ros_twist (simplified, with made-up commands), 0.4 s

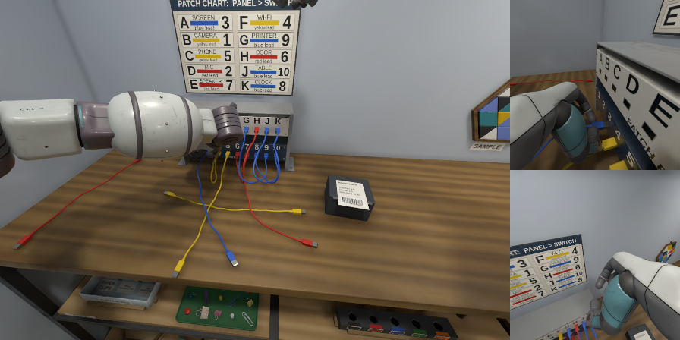R 837 -131 502, 42 34 -84, 64 -77 0, 14, tips 24 34 133, 26 82 136, 9 54 93. L 940 117 75, 52 -8 -85, -18 -98 -2, 1, tips 23 -42 133, 27 -71 136, 9 -56 79. Base. Head -5 34. Camera 262 -7 460, 83 -7 -56, -9 -100 0

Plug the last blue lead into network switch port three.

right_twist: {linear: {x: 0.000, y: 0.000, z: 0.000}, angular: {x: 0.00, y: 0.00, z: 0.00}}
right_gripper: {position: 0.013}
right_thumb: {thumb_x: 0.000, thumb_y: 0.000, thumb_z: 0.000}
right_index: {index_x: 0.000, index_y: 0.000, index_z: 0.000}
right_middle: {middle_x: 0.000, middle_y: 0.000, middle_z: 0.000}
left_twist: {linear: {x: -0.015, y: 0.001, z: 0.002}, angular: {x: 0.00, y: 0.00, z: 0.00}}
left_gripper: {position: 0.000}
left_thumb: {thumb_x: -0.002, thumb_y: 0.003, thumb_z: 0.003}
left_index: {index_x: -0.002, index_y: -0.004, index_z: 0.003}
left_middle: {middle_x: 0.000, middle_y: 0.000, middle_z: 0.000}
cmd_vel: {linear: {x: 0.000, y: 0.000}, angular: {z: 0.000}}
head: {pan: 0.00, tilt: 0.00}
